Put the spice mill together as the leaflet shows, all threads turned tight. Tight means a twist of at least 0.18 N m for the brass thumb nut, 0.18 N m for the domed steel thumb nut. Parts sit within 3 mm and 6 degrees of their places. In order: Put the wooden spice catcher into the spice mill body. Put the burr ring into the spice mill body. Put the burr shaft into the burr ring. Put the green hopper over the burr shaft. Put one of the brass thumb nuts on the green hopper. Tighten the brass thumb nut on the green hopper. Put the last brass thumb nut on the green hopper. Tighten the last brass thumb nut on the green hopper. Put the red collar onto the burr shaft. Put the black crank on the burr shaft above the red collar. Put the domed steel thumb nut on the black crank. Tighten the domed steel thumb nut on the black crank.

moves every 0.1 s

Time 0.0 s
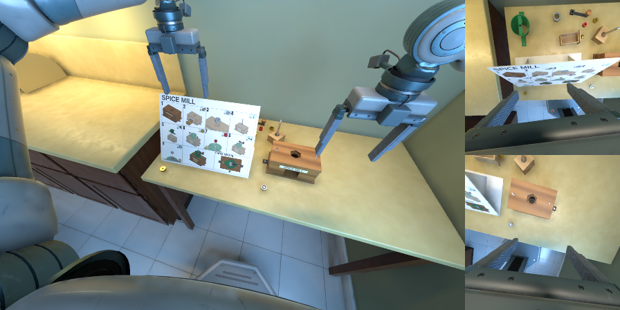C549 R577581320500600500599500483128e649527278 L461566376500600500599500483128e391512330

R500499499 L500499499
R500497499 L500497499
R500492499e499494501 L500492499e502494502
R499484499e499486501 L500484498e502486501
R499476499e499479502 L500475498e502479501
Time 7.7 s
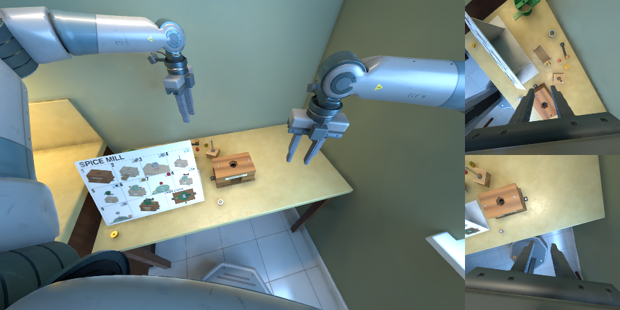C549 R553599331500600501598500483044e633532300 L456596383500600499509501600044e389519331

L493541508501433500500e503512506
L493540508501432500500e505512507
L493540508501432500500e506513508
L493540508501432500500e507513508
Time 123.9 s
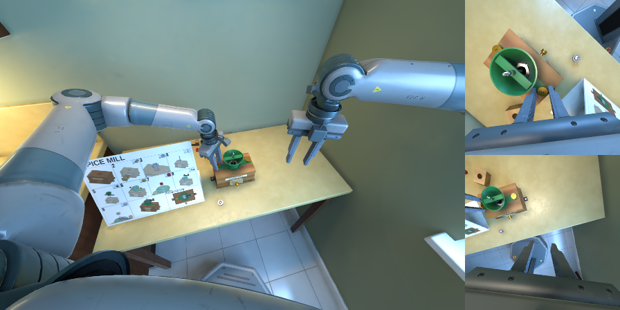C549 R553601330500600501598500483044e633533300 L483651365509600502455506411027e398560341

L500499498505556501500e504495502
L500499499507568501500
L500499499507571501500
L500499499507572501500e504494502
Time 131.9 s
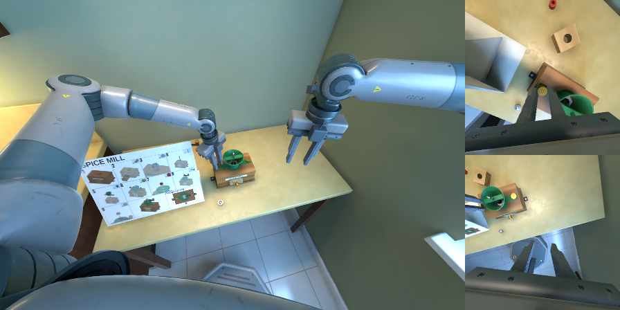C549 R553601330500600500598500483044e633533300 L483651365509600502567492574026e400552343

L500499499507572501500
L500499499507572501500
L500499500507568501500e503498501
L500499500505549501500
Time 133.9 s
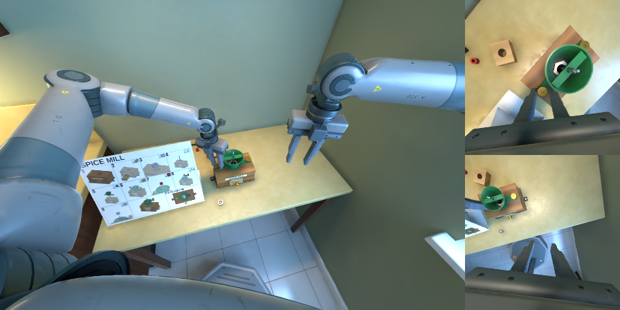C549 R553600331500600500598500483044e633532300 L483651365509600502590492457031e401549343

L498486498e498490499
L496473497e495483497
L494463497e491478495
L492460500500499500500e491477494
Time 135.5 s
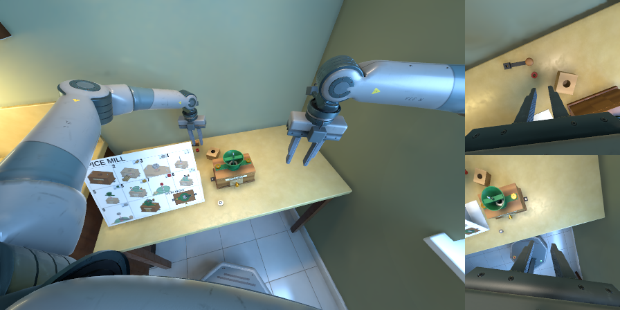C549 R553601330500600501598500483044e633533300 L451657408502600499600498501031e403555344

L481546526501492502500
L486536520501494502500
L492522512501496501500
hold
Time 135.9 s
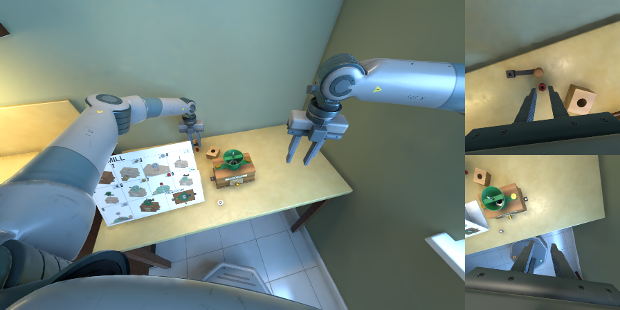C549 R553600330500600501598500483044e633533300 L446669415501600499600500508031e410566345

hold
hold
hold
hold
L500506498501500500515
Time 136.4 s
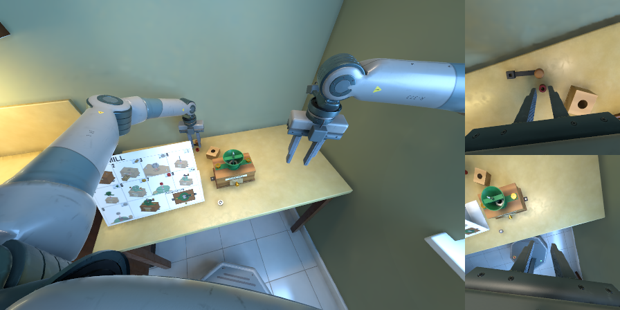C549 R553600330500600501598500483044e633533300 L446669415500600500600500508031e410566345

L501513497
L500519497
L501519498
L500513499
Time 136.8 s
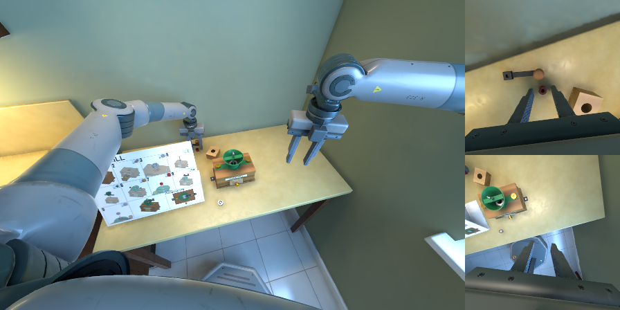C549 R553600330500600500598500483044e633533300 L446674415500600500600500508046e412570345

hold
L500500499
hold
hold
hold
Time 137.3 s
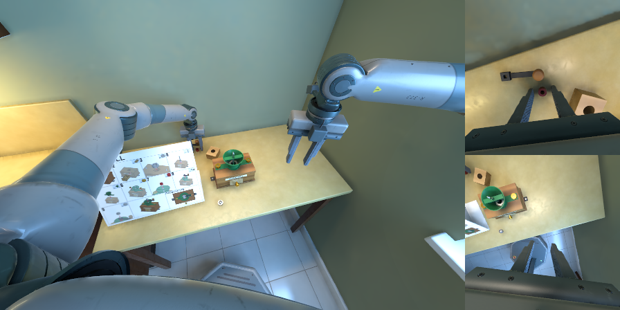C549 R553600330500600501598500483044e633533300 L446676415500600500600500508046e412571345

L500499499500500501460
L500499499500500501460
L500499498500500500460
L500498498500500500490
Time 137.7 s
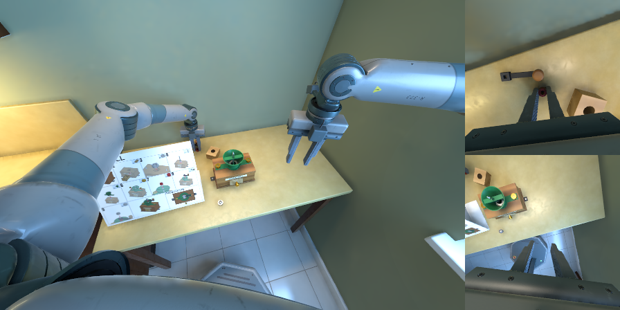C549 R553600330500600500598500483044e633533300 L446676415500600500600500508021e413571345

L501496498500500500490
L505484495500500500490
L511470490
L523459481e491469502
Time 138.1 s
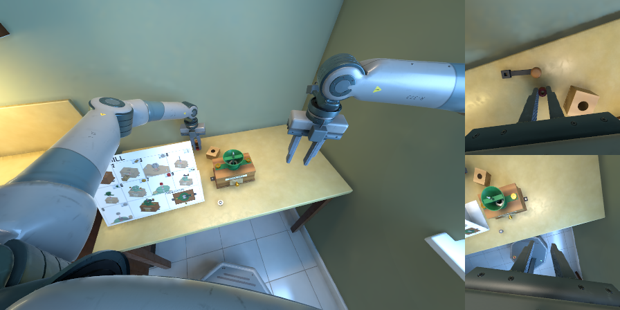C549 R553600330500600500598500483044e633533299 L448671413500600501600500508021e411568345

L535456472e494465502
L543456465e499465503
L546456463e503468503
Re499500501 L548456463e507470503
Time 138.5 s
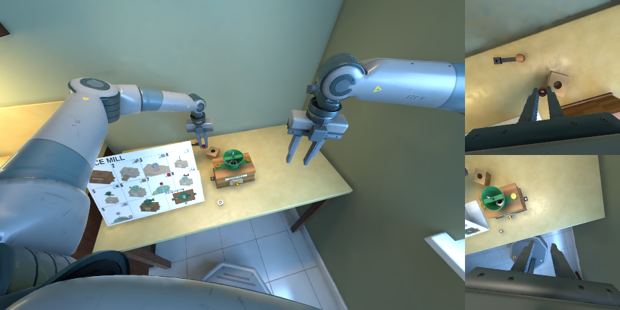C549 R553600330500600500598500483044e633533300 L462656403500600501600500508021e408555345

L548457463e512471504
L548457463
L547457463
L547457463
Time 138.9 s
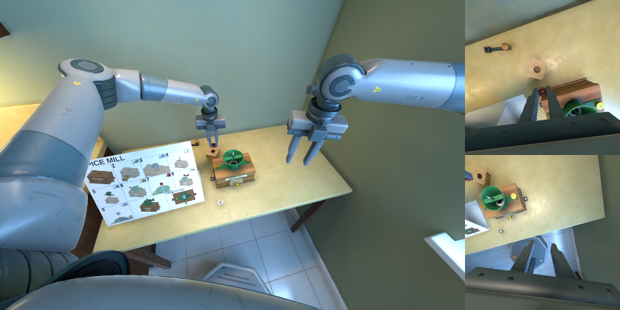C549 R553601330500600500598500483044e633533300 L478642391500600501600500508021e411544346

L547458463
L548459463
L547463463
L542477467e530484504
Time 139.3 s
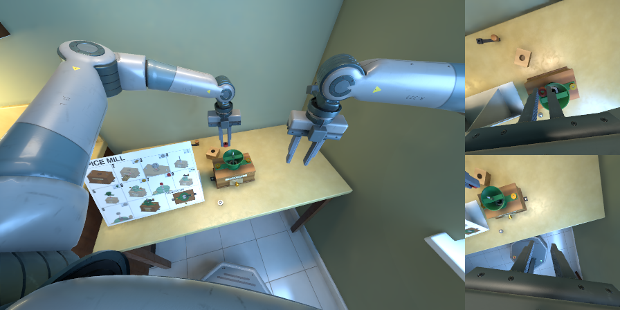C549 R553601330500600500598500483044e633533300 L494629379500600501600500508021e418536347

L534492473
L521502483
hold
hold
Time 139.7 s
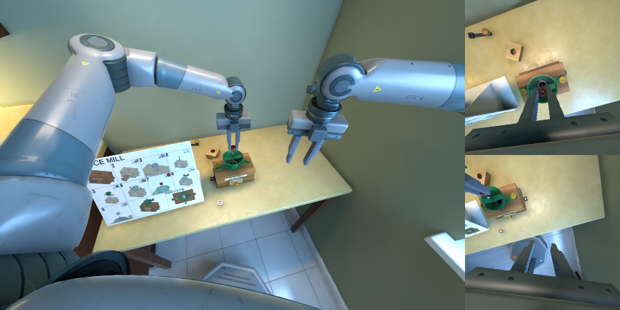C549 R553600330500600500598500483044e632533300 L501628373500600500600500508021e424533348

hold
hold
hold
L500500493
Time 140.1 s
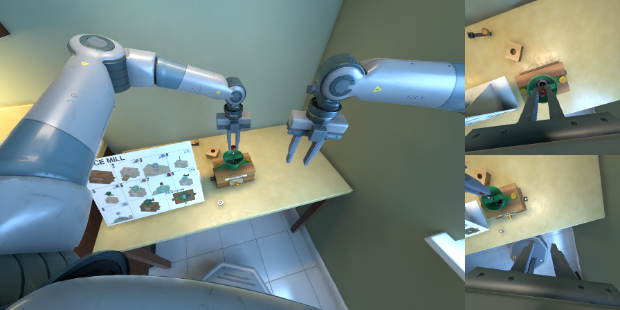C549 R553600330500600501598500483044e633533300 L501628373500600500600500508021e424533348

L499501489
L499502488
L499503492
L499507495
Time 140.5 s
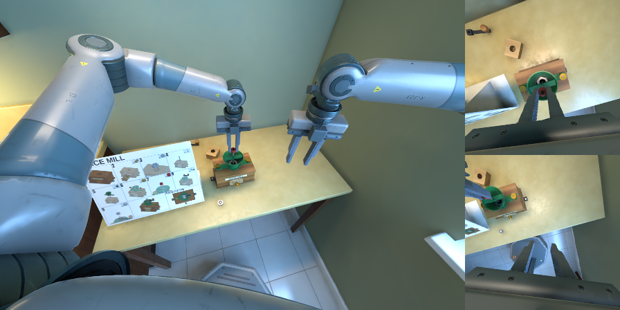C549 R553600330500600501598500483044e633533300 L501630370500600500600500508021e424533348

L500511498
L500512499
L500510499
hold
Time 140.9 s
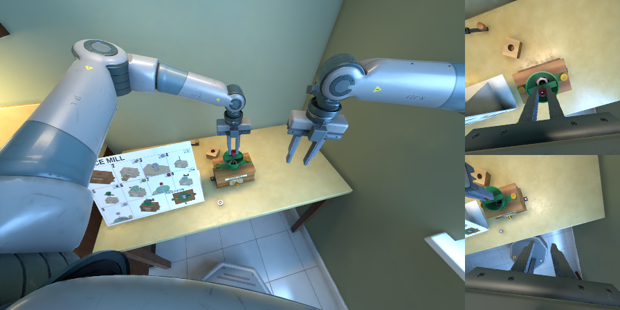C549 R553600330500600500598500483044e633533300 L501634370500600500600500508021e424536348

hold
hold
L499499499
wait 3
L500503499
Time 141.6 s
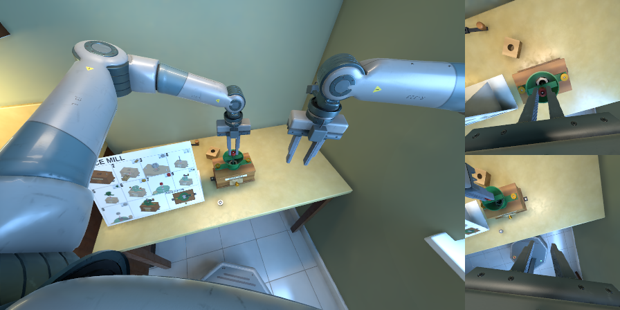C549 R553600330500600501598500483044e633533300 L501634370500600500600500508021e424536348

L500506499
L500508499
L499506499
L499504499
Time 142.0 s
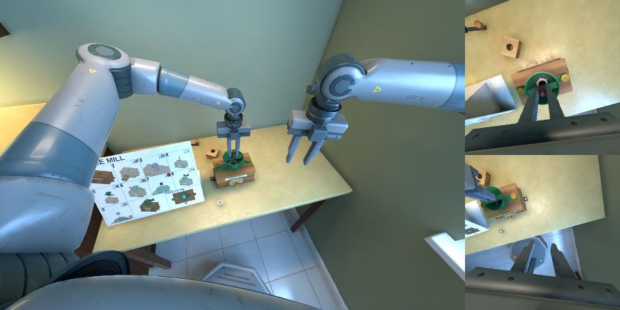C549 R553600330500600501598500483044e633533300 L501636370500600500600500508021e425538349

hold
hold
L499499499
L499496499
hold
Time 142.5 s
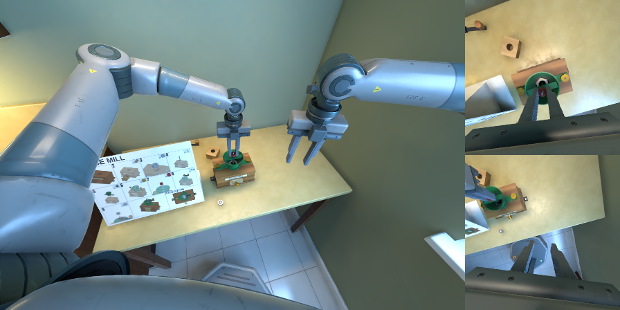C549 R553601331500600500598500483044e633533300 L501636370500600500600500508021e424538349

hold
hold
L499500499
L499502499
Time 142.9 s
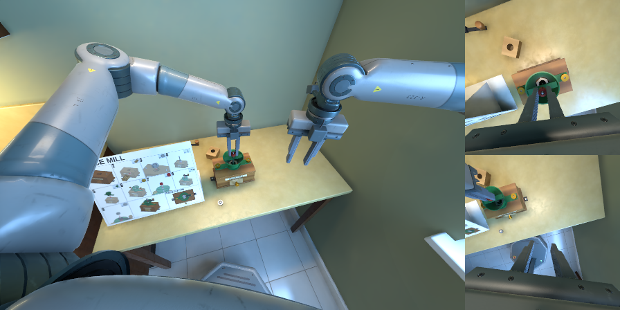C549 R553600330500600501598500483044e633533300 L501635370500600500600500508021e424537349

L499505499
L500504499
hold
hold
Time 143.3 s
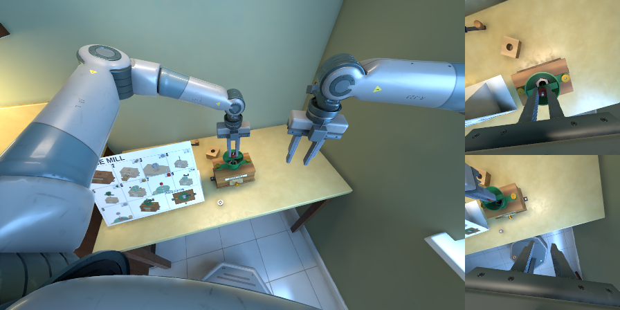C549 R553600330500600500598500483044e633533300 L501637370500600500600500508021e424538349

hold
L499502499
L499504499
L499507499
L500507499
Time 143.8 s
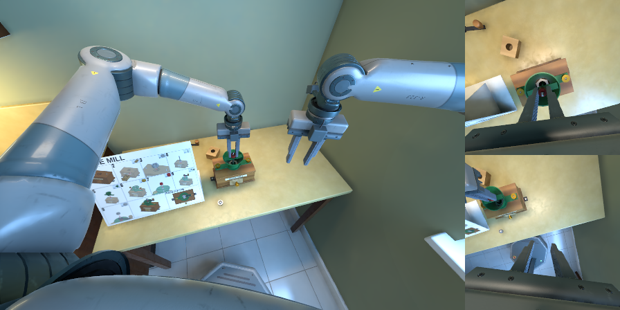C549 R553600330500600501598500483044e633533300 L501638370500600500600500508021e425539349

hold
hold
hold
L499500499500500500521
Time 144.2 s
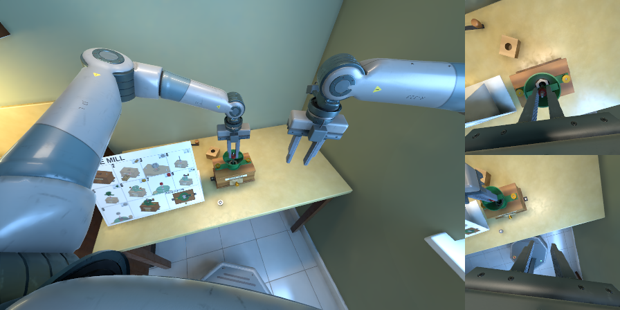C549 R553600330500600501598500483044e633533300 L501640370500600500600500508021e425540349

hold
hold
hold
L499496499
L499484499e501490499
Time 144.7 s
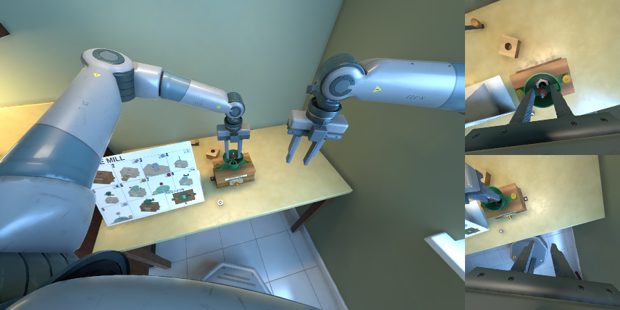C549 R553600330500600500598500483044e633533300 L501640370500600500600500508042e425540349

L498471500
L490465508501499500500
L480469518501498500500
L467485531502496501500
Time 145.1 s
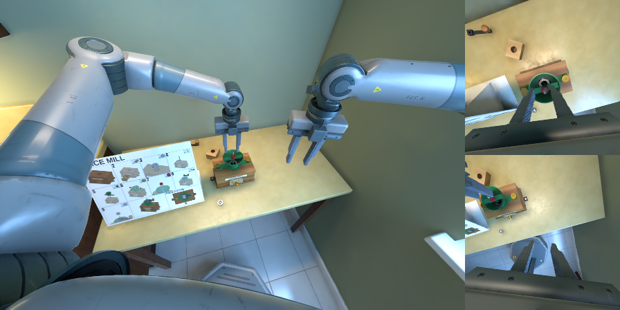C549 R553601330500600501598500483044e632533300 L498630373500600501600500509042e422534348

L458503541503496501500
L453519545503495501500
L452528546503496501500e482519498
L453532544504496501500
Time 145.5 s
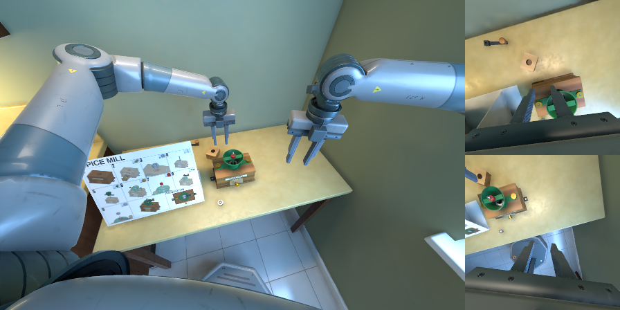C549 R553601330500600500598500483044e633533300 L484634387499600503599501514042e414538346

L453533544504496501500
L454532544504495501500
L453533544504495501500
L454533544504495501500
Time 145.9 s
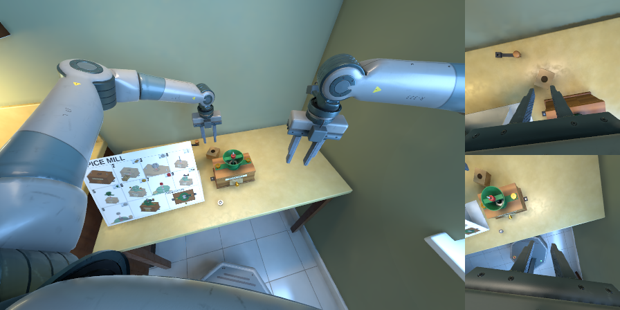C549 R553601330500600501598500483044e633533300 L468645403498600507598501519042e410546346

L454533544504496501500
L454532544505496500500
L455531543505496500500
L460528538504496500500
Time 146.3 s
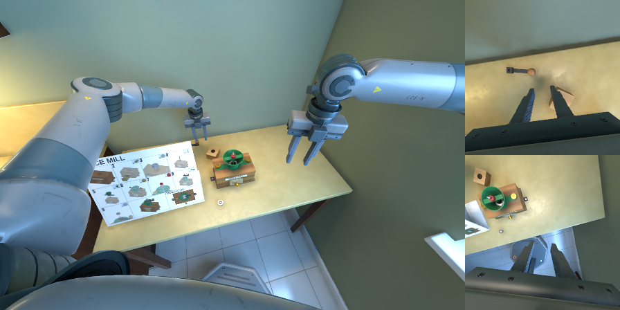C549 R553601330500600501598500483044e633533300 L453657418497599511597500524042e409556346

L468522531503496501500
L481513519
hold
hold
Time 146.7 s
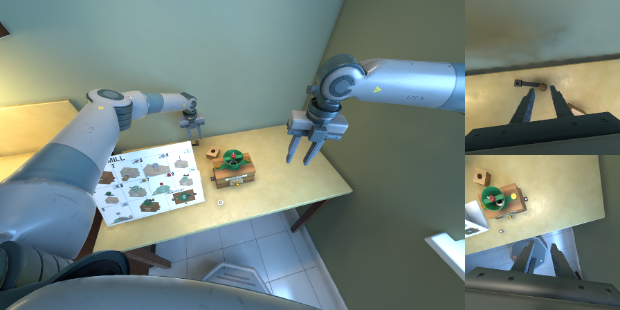C549 R553601330500600500598500483044e633533299 L444663426496599512596500528042e412563346

hold
L500499498501500500500
L500499499
hold
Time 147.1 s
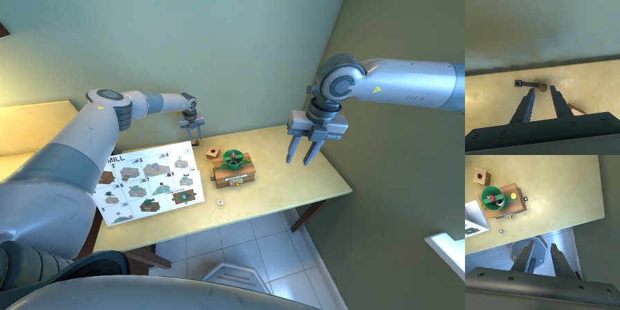C549 R553601330500600501598500483044e633533300 L444663426496599513596500528042e412563346

L501504500
L501513500
L500522501
L499526502
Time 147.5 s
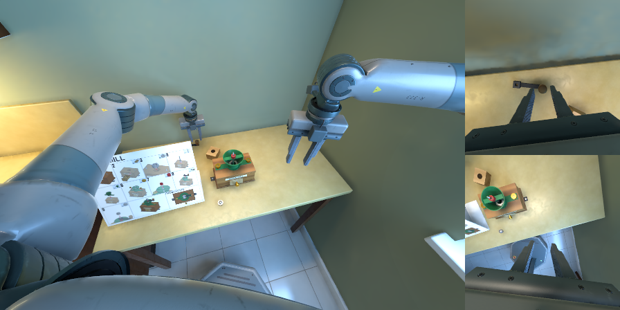C549 R553601330500600501598500483044e633533300 L444667427496599513596500528042e414566346

L500522502
L500513500
hold
hold
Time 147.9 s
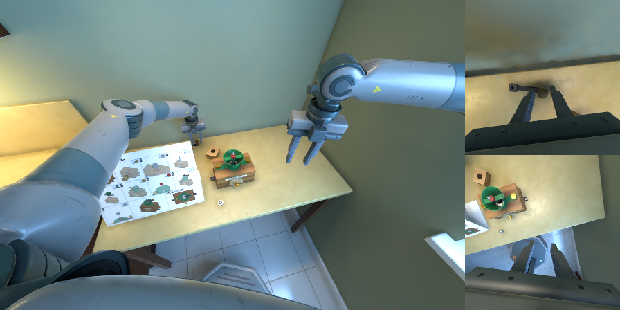C549 R553601330500600500598500483044e633533299 L444673427496599513596500528042e417570346

hold
hold
L500499499500500500460
L500499499500500500460
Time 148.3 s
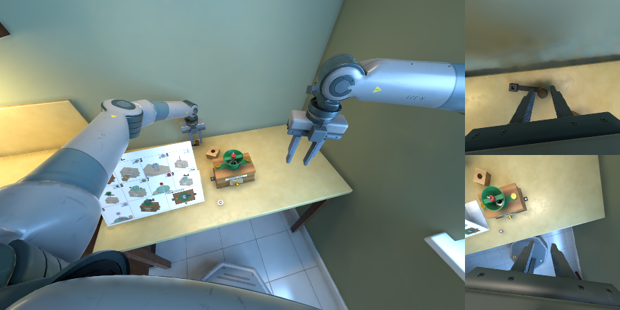C549 R553601330500600501598500483044e633533300 L444673428496599513596500528034e417570346

L501499498500500500466
hold
L501496497
L502486492
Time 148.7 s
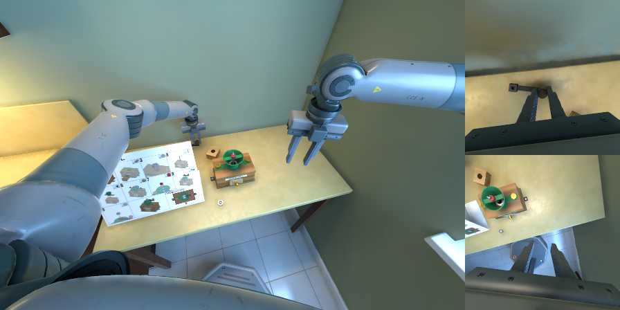C549 R553601330500600501598500483044e633533300 L444673427496599513596500528025e417570346

L504475484e483477498
L509470467500501500500e472466496
L513476453
L513495454
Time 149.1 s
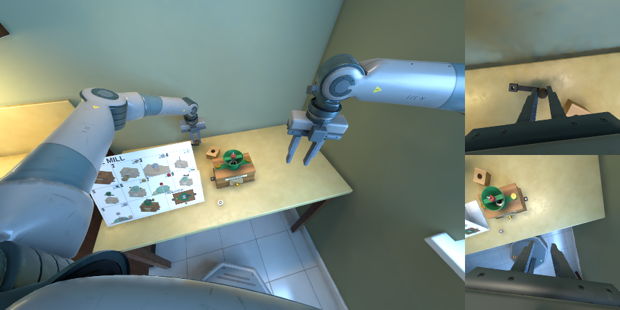C549 R553601330500600500598500483044e633533299 L447665419496599514596500527025e408560345

L510514465
L505525481
L503525492
L501515498
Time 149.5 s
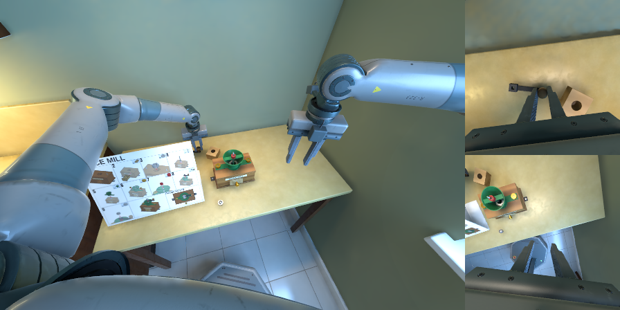C549 R553601330500600500598500483044e633533300 L449671411496599513596500527025e405561344

L500506498
L500500498
hold
hold
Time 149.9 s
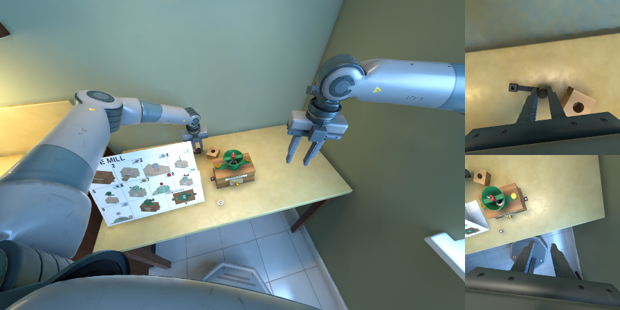C549 R553601330500600501598500483044e633533300 L449673410496599513596500527025e406563344

hold
L500500499500500500521
hold
hold
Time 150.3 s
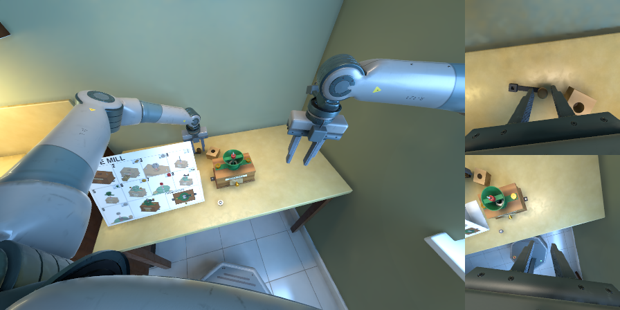C549 R553601330500600500598500483044e633533300 L449673410496599513596500527046e406563344

hold
L500492498
L501482497
L499473496500497499500
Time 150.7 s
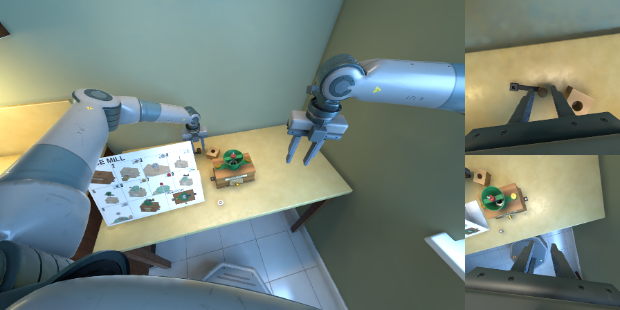C549 R553601330500600500598500483044e633533300 L450670410496599513596500527046e405561344

L496469496500491498500
L488475497499478497500
L479484498498462495500e492494498
L472494498496450494500e493499497
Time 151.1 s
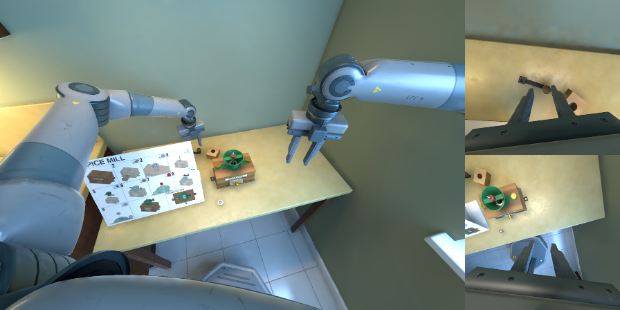C549 R553601330500600501598500483044e633533300 L445663410497599511584497553046e400556343

L469498499495444493500
L468499500495442494500
L468500499495442495500
L471500499496448497500
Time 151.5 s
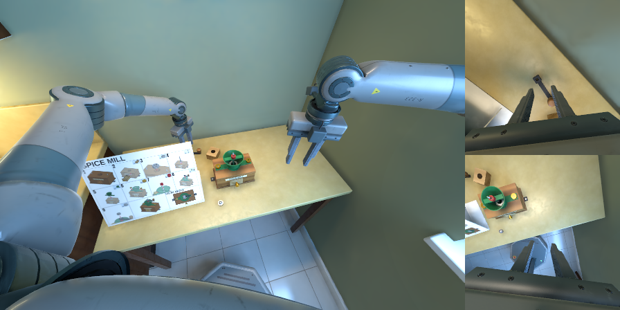C549 R553601330500600500598500483044e633533300 L434664410499600503532497595046e397558341

L476500498496457498500
L484499498497470499500
hold
L498498499500494500500
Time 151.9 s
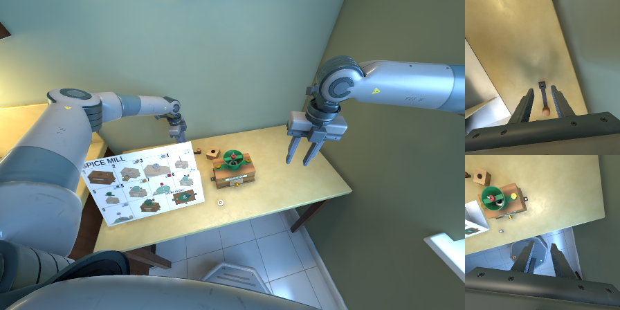C549 R553601330500600500598500483044e633533300 L429664409500600500499500600046e395559340

hold
hold
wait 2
L500508498
L500516498
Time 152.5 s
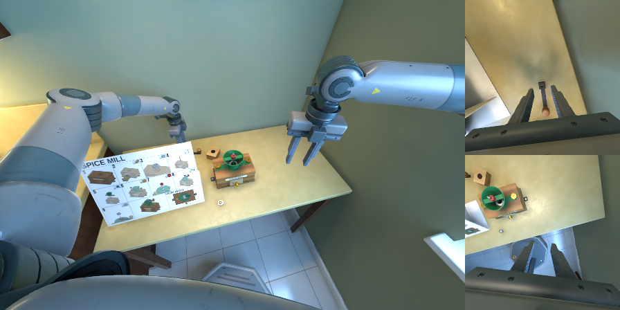C549 R553601330500600501598500483044e633533300 L429664410500600500498500600046e395559340

L500524497
L500526498
L500526498
L500524499
